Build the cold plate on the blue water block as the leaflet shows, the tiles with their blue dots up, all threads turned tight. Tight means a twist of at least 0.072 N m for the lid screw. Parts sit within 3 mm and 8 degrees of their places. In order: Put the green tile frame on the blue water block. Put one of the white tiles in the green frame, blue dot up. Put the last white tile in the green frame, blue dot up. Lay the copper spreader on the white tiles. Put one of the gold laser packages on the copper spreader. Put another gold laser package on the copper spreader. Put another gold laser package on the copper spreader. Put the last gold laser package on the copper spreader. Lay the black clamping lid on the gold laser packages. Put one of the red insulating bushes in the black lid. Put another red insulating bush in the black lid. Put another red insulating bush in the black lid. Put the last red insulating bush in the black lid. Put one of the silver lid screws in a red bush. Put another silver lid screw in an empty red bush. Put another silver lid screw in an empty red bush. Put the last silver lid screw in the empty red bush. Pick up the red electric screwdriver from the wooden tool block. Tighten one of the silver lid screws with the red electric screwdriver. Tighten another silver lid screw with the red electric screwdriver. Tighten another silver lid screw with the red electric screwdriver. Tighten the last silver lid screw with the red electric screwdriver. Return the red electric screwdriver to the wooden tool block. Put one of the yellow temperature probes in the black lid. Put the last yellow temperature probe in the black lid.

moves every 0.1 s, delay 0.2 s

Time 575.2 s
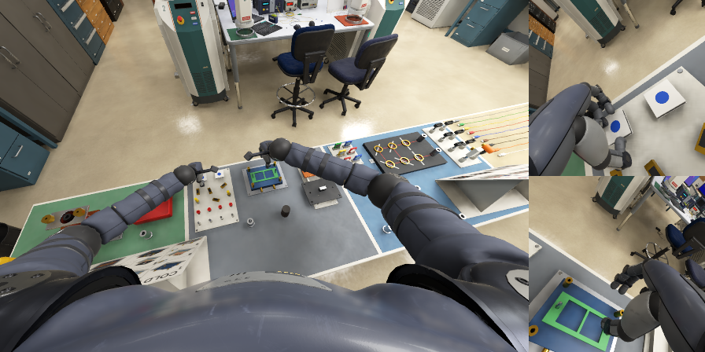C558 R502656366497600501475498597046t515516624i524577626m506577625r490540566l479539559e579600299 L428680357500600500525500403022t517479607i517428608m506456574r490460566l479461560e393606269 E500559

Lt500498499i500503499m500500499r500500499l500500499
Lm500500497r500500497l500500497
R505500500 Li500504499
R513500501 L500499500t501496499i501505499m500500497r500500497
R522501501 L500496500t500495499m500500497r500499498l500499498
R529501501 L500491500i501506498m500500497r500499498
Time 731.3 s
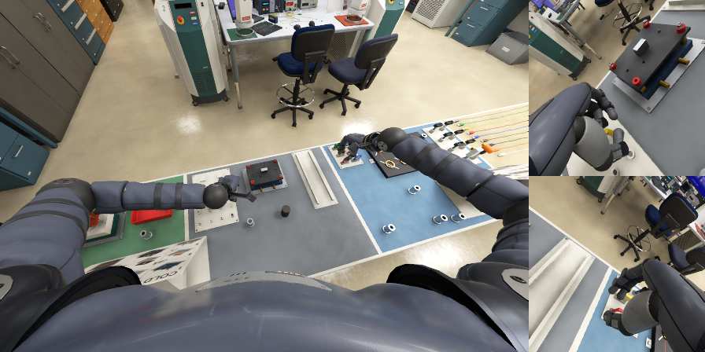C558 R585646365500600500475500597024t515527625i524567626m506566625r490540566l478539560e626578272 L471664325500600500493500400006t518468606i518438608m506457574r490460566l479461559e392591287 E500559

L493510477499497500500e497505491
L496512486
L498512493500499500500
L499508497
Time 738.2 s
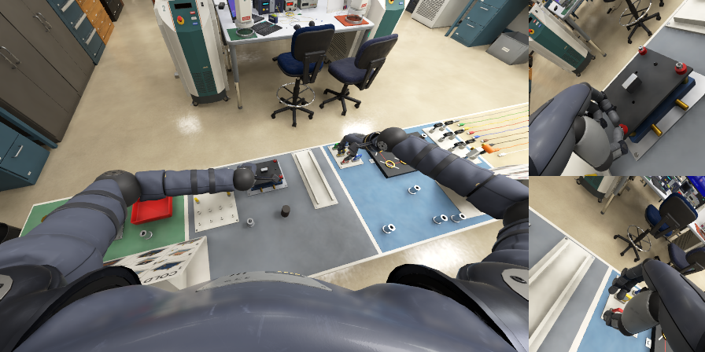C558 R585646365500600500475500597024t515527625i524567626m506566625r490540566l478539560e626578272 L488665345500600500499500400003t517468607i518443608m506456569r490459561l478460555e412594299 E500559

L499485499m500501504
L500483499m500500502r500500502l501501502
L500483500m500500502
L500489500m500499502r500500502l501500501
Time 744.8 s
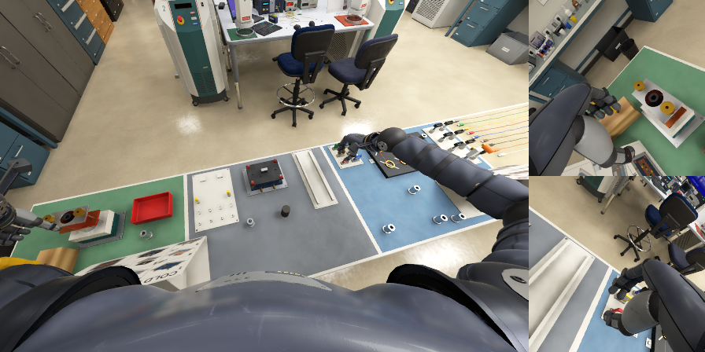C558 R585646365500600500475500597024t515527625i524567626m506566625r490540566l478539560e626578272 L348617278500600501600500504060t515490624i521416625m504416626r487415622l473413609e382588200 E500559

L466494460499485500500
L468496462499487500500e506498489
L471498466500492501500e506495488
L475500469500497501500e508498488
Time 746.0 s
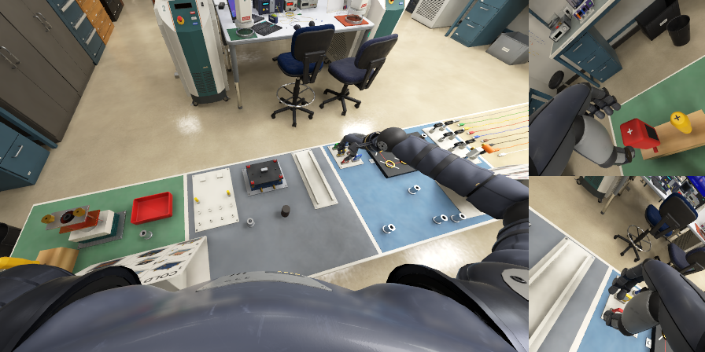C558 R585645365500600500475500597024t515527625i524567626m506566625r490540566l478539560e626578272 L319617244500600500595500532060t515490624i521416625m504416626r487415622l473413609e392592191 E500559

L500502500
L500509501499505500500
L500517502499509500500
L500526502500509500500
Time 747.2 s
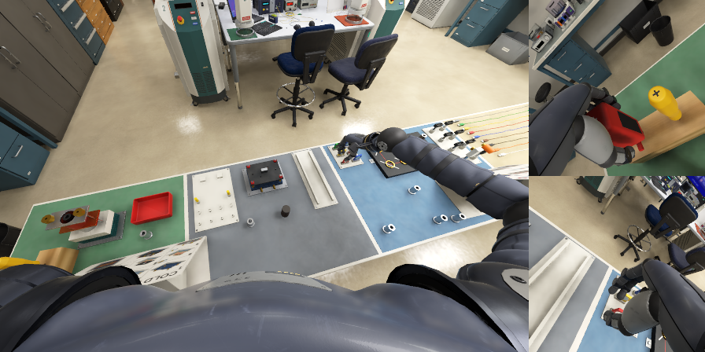C558 R585646365500600500475500597024t515527625i524567626m506566625r490540566l478539560e626578272 L319641245500600499598500519060t515490624i521416625m504416626r487415622l473413609e399598190 E500559

hold
L500500500t500495500i500505500m500505500r500505500l500505500
hold
Li500505500m500505500r500505500
Lt500496500i500505500m500505500r500505500l500504500
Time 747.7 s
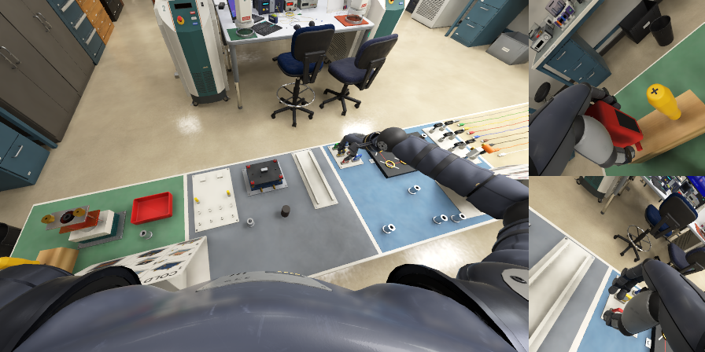C558 R585645365500600500475500597024t515527625i524567626m506566625r490540566l478539560e626578272 L319641245500600500598500519056t515488624i521418625m504418626r487417622l473416609e399598190 E500559

Lt500496500i500505500m500506500r500505500l500504500
Lt500496500i500505500m500506500r500505500l500504500
Lt500496500i500505500m500506500r500505500l500504500
Lt500496500i500505500m500501500r500505500l500504500
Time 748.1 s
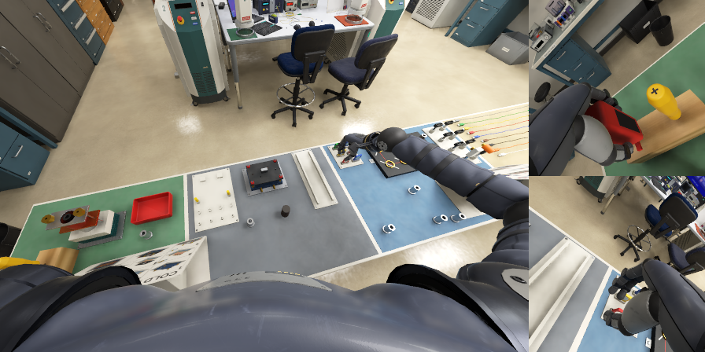C558 R585645365500600500475500597024t515527625i524567626m506566625r490540566l478539560e626578272 L319641245500600500598500519044t515483624i521424625m504424626r487423622l473421609e399598190 E500559

Lt499500500i500505500r500505500l500505500
Lt500494499i500503499m500503499r500506500l500507500
Lt501481496i499509498m500507498
Lt503469491i499515496m500510497r500504499
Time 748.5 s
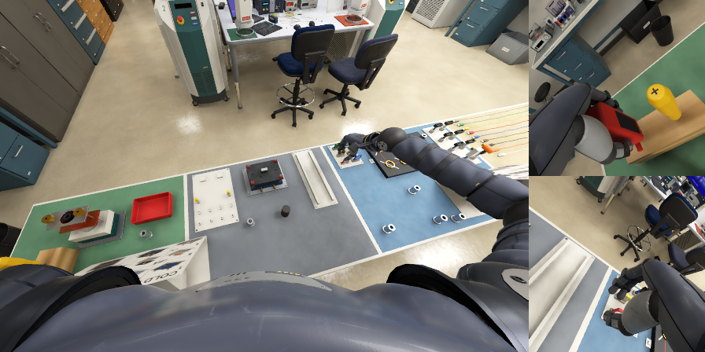C558 R585645365500600500475500597024t515527625i524567626m506566625r490540566l478539560e626578272 L319641245500600500598500519040t515482625i521428626m504426626r487429622l473426609e399598190 E500559

L501494500t502476494i499512497m500507498
L500484500i500513497m500508498r501504499l500502500
L500472501t501476494i500514497
L500463501t501473492i500516496m501509497
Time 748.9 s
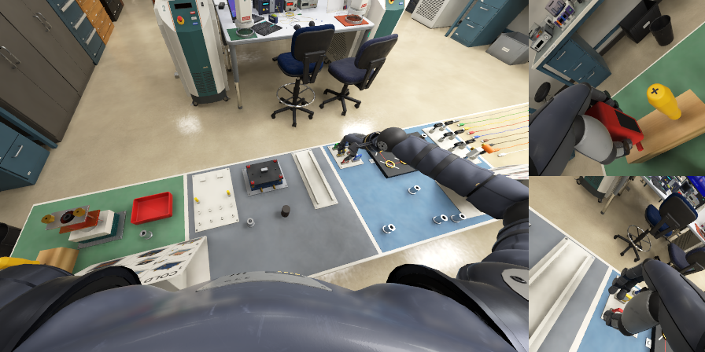C558 R585645365500600500475500597024t515527625i524567626m506566625r490540566l478539560e627578272 L319640245500600499598500519037t516479624i521428625m504428625r487430622l472431609e398598190 E500559

L500459500t501469490i499517495m501510497r500504499
L500461500t501468490i499518495e492495504
L506466504r500505499e494502508
L516471512
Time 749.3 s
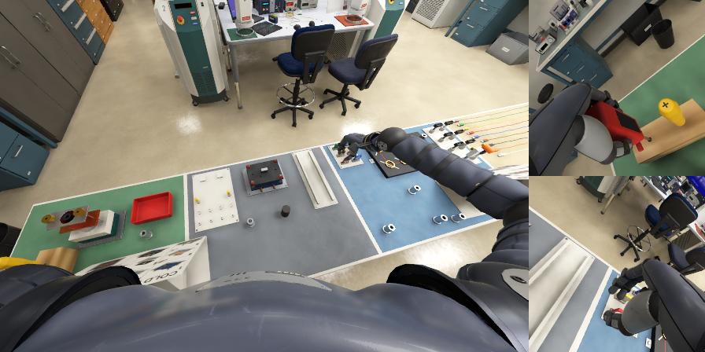C558 R585645365500600500475500597024t515527625i524567626m506566625r490540566l478539560e626578272 L319624245500600500598500519036t516479624i521428625m504428625r487430622l472432609e395594190 E500559

L526476522500500499500
L534481529500500498500e490497509
L538488534500503498500e489494507
L538496536500507497500e490497507
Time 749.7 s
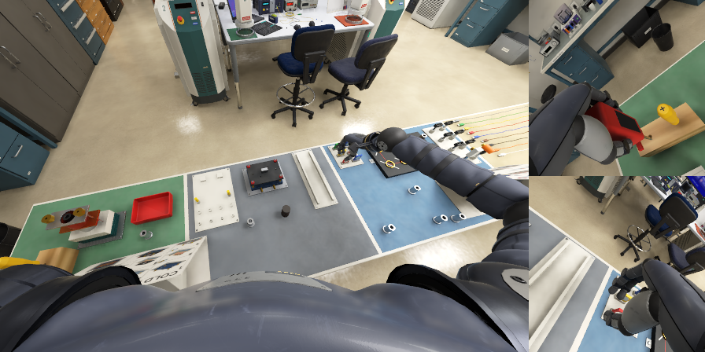C558 R585645365500600500475500597024t515527625i524567626m506566625r490540566l478539560e627578272 L327613252500600500598500519036t516479624i521428625m504428625r487431622l472433609e392595194 E500559

L538502536500510496500e491500510
L538504536501512496500e492501512
L537506537501514496500t500468489e491501513
L537508537500515496500e490501515
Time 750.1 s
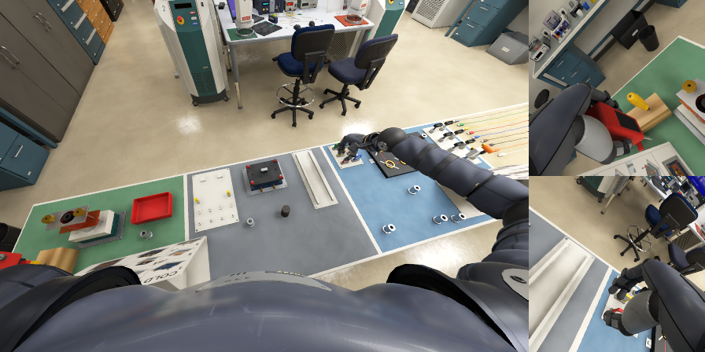C558 R585646365500600500475500597024t515527625i524567626m506566625r490540566l478539560e626578272 L344612267504600500600496507036t516479624i521428625m504428625r487431622l472433609e388594198 E500559

L538508536500516496500e489499517
L538507535500516496500
L538507535499516496500
L539506535499517496500
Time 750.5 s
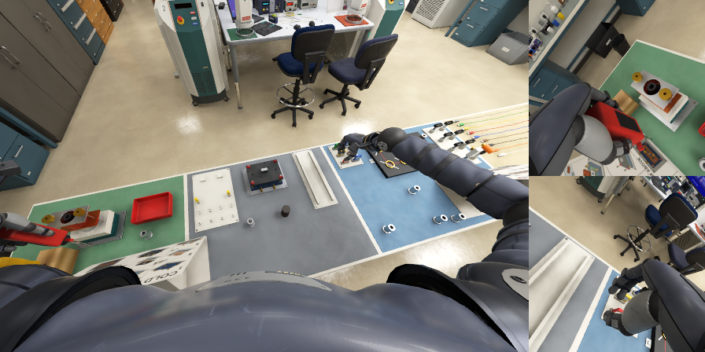C558 R585646365500600500475500597024t515527625i524567626m506566625r490540566l478539560e626578272 L361615283509600498598491485036t516479624i521428625m504428625r487431622l472433609e383594205 E500559

L540505535500517496500
L540505534500517497500t499469490r501506498e483490529
L541504533499517497500e482487533
L542504533499518497500e483485536
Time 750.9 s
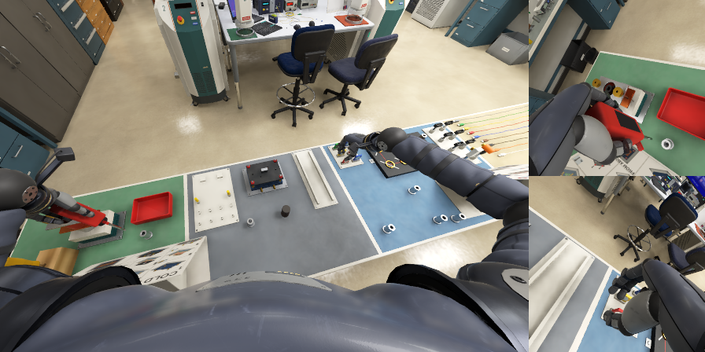C558 R585645365500600500475500597024t515527625i524567626m506566625r490540566l478539560e627578272 L378619298513599494591485461036t516479624i521428625m504428625r487431622l472433609e376591217 E500559

L542503533500518498500e485484539
L542502532500518499500
L543502531500518499500
L544502530501517499500
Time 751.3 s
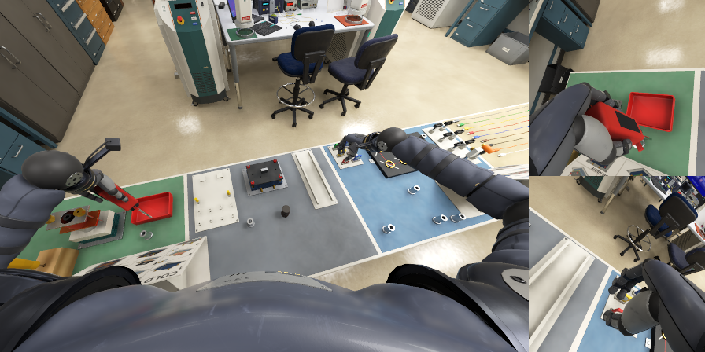C558 R585646365500600500475500597024t515527625i524567626m506566625r490540566l478539560e626578272 L396621311513598488577482438036t515479624i521428625m504428625r487431622l472433609e370584235 E500559

L546501528502518499500
L548500526502518500500
L549500524502517500500
L549500522502517500500
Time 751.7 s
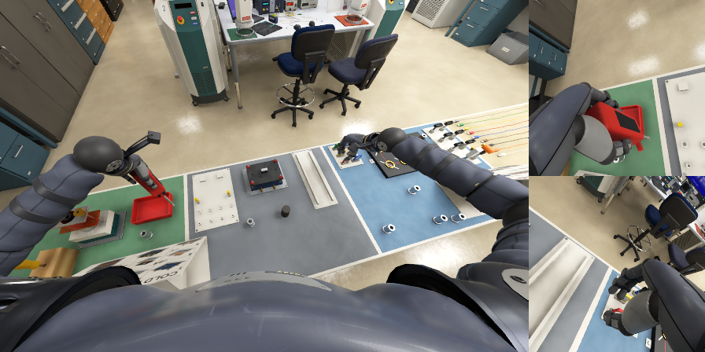C558 R585646365500600500475500597024t515527625i524567626m506566625r490540566l478539560e626578272 L415622324509598485557483420036t515479624i521428625m504428625r487431622l472433609e375592253 E500559

L550499519503517500500
L551497517504517501500
L551495514504516501500
L551494512504515500500
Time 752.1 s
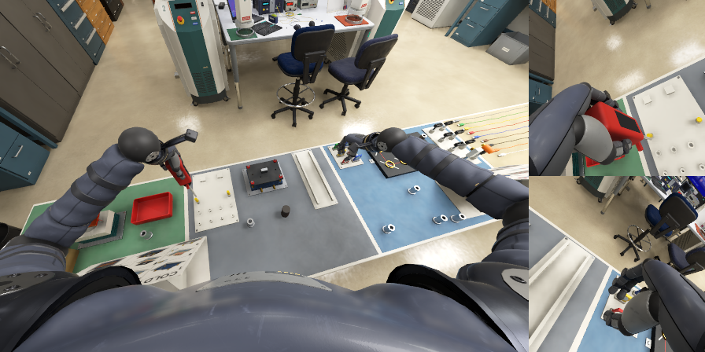C558 R585646365500600500475500597024t515527625i524567626m506566625r490540566l478539560e626578272 L437623333505599487535486407036t515479624i521428625m504428625r487431622l472433609e387601268 E500559

L551494510504514500500
L550494509504514500500
L547494508504513500500
L543495508503510500500
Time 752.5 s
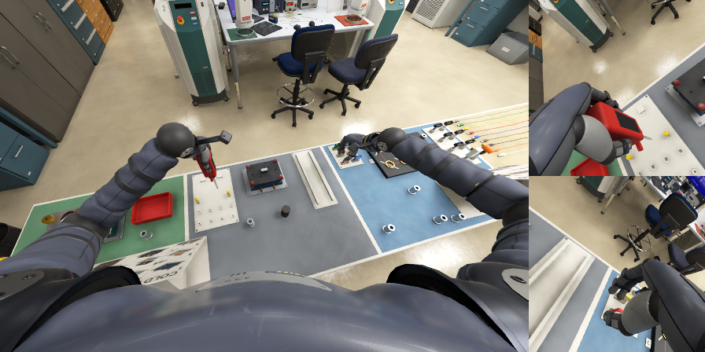C558 R585646365500600500475500597024t515527625i524567626m506566625r490540566l478539560e626578272 L459621338501600492513492401036t515479624i521428625m504428625r487431622l472433609e401605281 E500559

L538496507503507500500
L534497506503504499500
L529499504503501499500
L524501503
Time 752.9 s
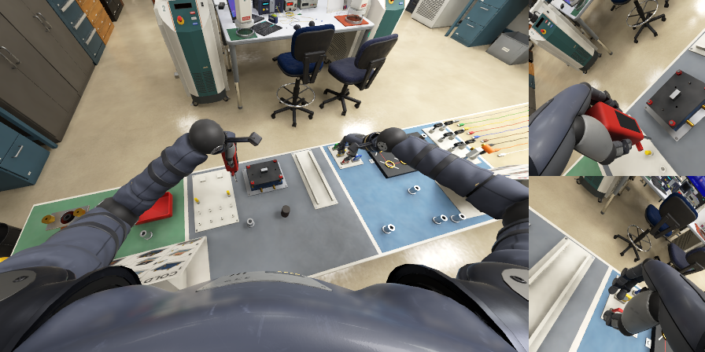C558 R585646365500600500475500597024t515527625i524567626m506566625r490540566l478539560e626578272 L477619342500600496499496400036t515479624i521428625m504428625r487431622l472433609e413606289 E500559

L519503503502500500500
L515504503e510500506
L510503502
hold
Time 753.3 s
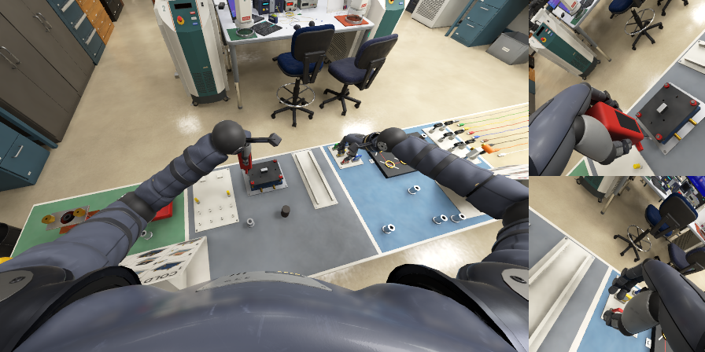C558 R585646365500600500475500597024t515527625i524567626m506566625r490540566l478539560e626578272 L487621344500600499499499400036t515479624i521428625m504428625r487431622l472433609e420607292 E500559

hold
hold
hold
hold
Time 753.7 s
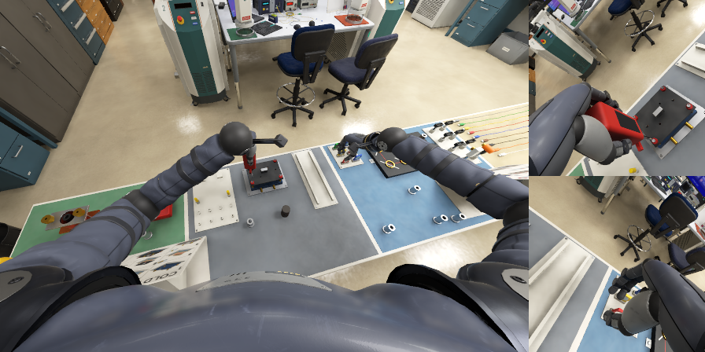C558 R585646365500600500475500597024t515527625i524567626m506566625r490540566l478539560e626578272 L489621344500600499499499400036t515479624i521428625m504428625r487431622l472433609e421607292 E500559

L500499499
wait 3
L499503500
L500506501499500500500
L500506500
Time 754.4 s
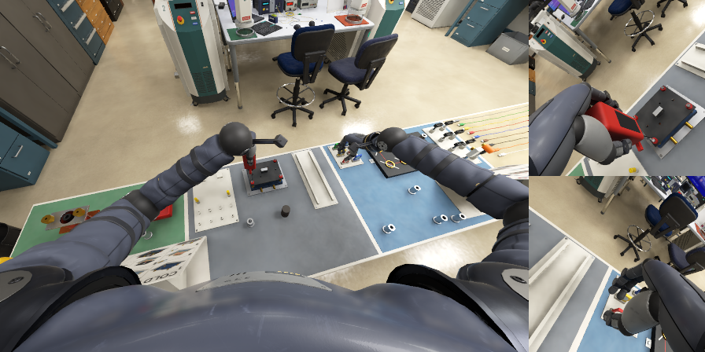C558 R585646365500600500475500597024t515527625i524567626m506566625r490540566l478539560e626578272 L489621344500600499499499400036t515479624i521428625m504428625r487431622l472433609e421607292 E500559

L500505499
L500506499
L500507499
L500505499
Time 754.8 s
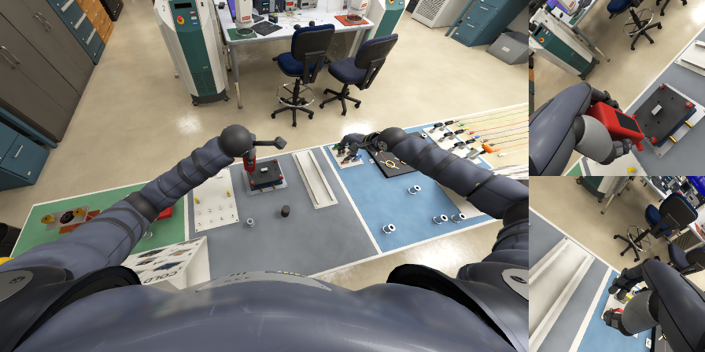C558 R585646365500600500475500597024t515527625i524567626m506566625r490540566l478539560e626578272 L489624344500600498499498400036t515479624i521428625m504428625r487431622l472433609e420608291 E500559

L499505500499500501500
hold
L500505500
hold
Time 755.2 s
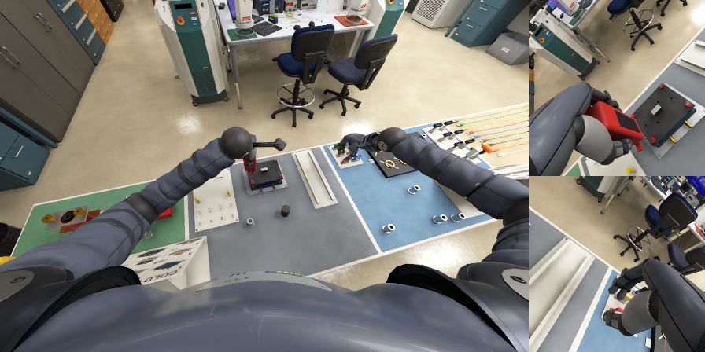C558 R585645365500600500475500597024t515527625i524567626m506566625r490540566l478539560e626578272 L489625345500600499499499400036t515479624i521428625m504428625r487431621l472433609e420608291 E500559

hold
L499506499
L499506500499501500500
L499506500499502500500
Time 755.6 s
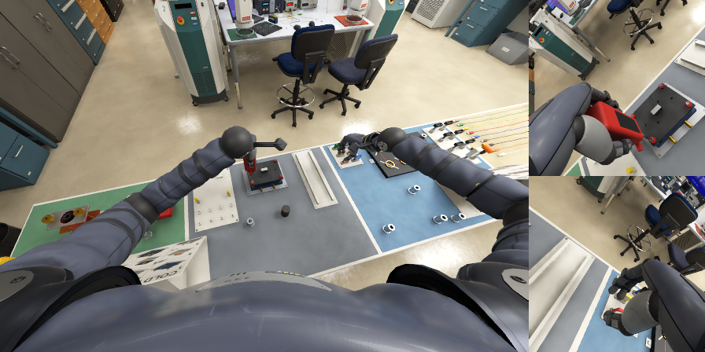C558 R585646365500600500475500597024t515527625i524567626m506566625r490540566l478539560e626578272 L490625344500600499499499400036t515479624i521428625m504428625r487431621l472433609e421608291 E500559

L499507500499502500500
L499507499499502501500
L499506499499502501500
L499506499499502500500
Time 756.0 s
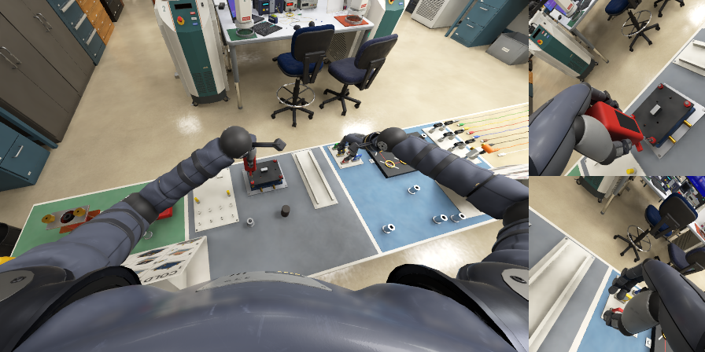C558 R585645365500600500475500597024t515527625i524567626m506566625r490540566l478539560e626578272 L489625345500600499496499400036t515479624i521429625m504428625r487431621l472433609e420608291 E500559

L499507500499502500500
Lt498468490i500517496m500510498r501505499
L499507499499502501500
hold
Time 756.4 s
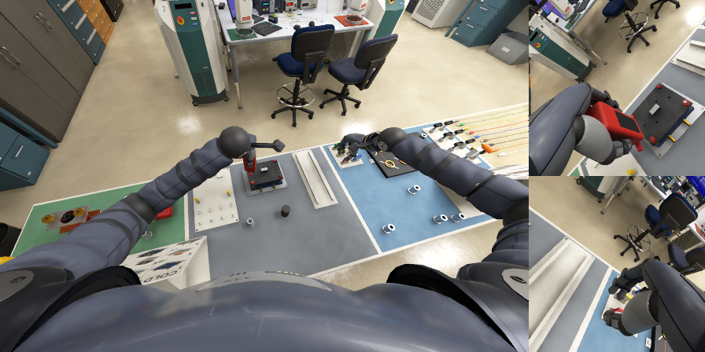C558 R585645365500600500475500597024t515527625i524567626m506566625r490540566l478539560e626578272 L489625345500600499494499400036t515479624i521429625m504428625r487431621l472433609e419608291 E500559

L499507499499502500500
L499507500499502500500
L499507499499502500500
L499508499499502500500t501468490m500510497
